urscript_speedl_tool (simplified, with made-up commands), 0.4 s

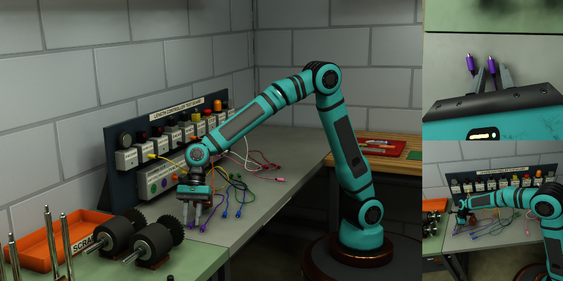R -97 651 1465, -12 87 -48, -97 0 23, 30. Camera 668, -1 25 97, 100 5 0

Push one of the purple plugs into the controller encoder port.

speedl(in_tool([0.014, -0.002, -0.024, 0.00, 0.00, 0.00]), a=5)
rq_move(255)
